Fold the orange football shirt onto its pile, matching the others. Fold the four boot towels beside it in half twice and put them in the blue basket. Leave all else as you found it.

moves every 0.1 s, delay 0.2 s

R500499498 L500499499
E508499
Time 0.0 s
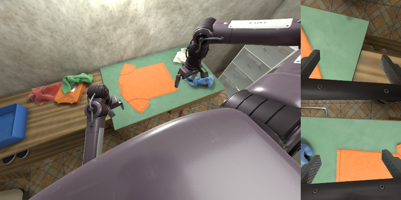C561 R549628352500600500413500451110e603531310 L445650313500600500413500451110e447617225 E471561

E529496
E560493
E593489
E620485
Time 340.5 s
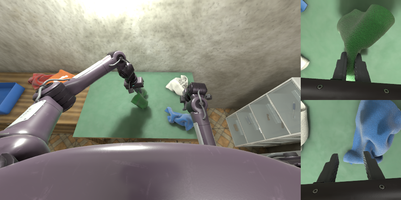C560 R552655330500599514500514401044e560619234 L481654355524597503403524500012e415577298 E500560

L493485488500500499500e484487498
L492486486e483487497
L491488485500500499500e484490495
L490489486e485494493
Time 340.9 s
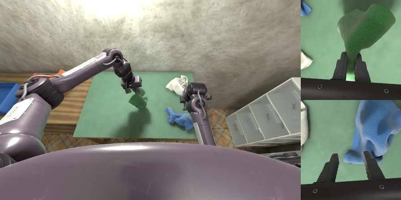C560 R552655330500599514500514401044e560619234 L478648350525597504403525499012e408571296 E500560

L491490486500500499500
L492491487
L492493488e488491495
L493494489e488489495
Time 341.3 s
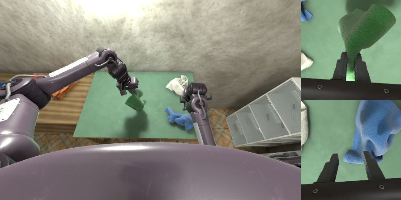C560 R552655330500599514500514401044e560619234 L473643344525597504403526500012e401569293 E500560

L495495492e492494496
L498498496500499499500
hold
hold
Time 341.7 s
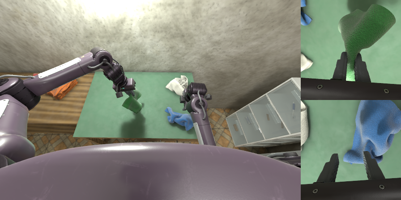C560 R552655330500599514500514401044e560619234 L471642341526597504403526500012e397566291 E500560

hold
hold
hold
hold
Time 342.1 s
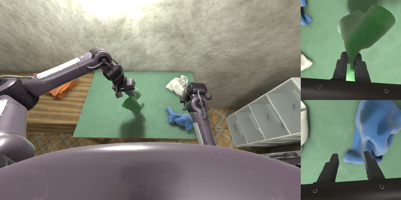C560 R552655330500599514500514401044e560619234 L471642341526596504403526499012e397566291 E500560

hold
hold
hold
hold
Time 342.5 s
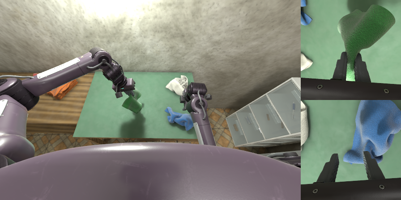C560 R552655330500599514500514401044e560619234 L471642341526596505403526499012e397566291 E500560

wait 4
E504498
E523491
E554478
E588465
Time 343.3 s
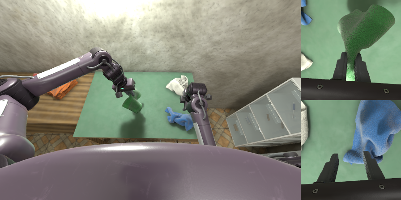C560 R554656329501599514497514401044e560619233 L474642341526596504403526502012e399566294 E501559

E613455
E623451
E616454
E592463
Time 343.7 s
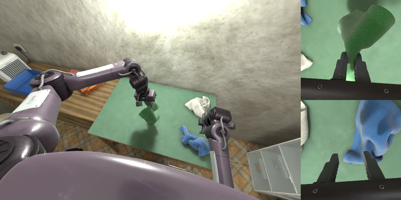C550 R590659293506599512456514411044e554623204 L522645339525596492413526542012e434570327 E526550

E556477
hold
hold
hold
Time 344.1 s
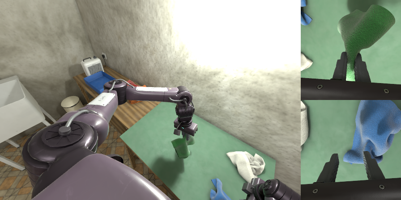C543 R605662261510599510431514429044e544625186 L554648325522596485430526566012e466573340 E544542

hold
hold
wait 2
B500503500
B500508500
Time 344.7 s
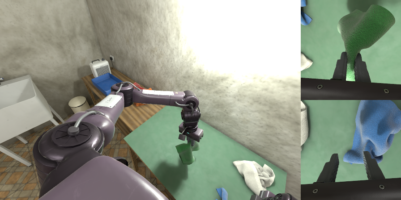C542 R606662259510599509430514430044e543625185 L556648324522596485431526568012e469573341 E545542

B500514500
B500519499
B499525499
B499530500
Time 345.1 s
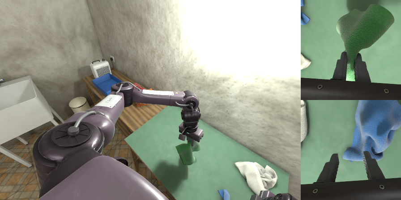C542 R605662259510599510430514430044e544625185 L556648324521597485431526568012e469573340 E545542

B499535500
B500539499
B500544499
B499548499
